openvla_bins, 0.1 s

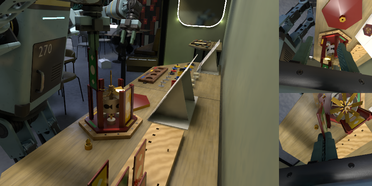R -166 -151 723, -4 93 36, 79 -19 59, 3. L -71 -295 1132, -20 98 -3, 91 18 -37, 50. Base. Camera 468, 4 -93 -37

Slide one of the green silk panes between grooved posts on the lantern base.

128 128 128 128 128 128 0 128 128 128 128 128 128 117 128 128 128
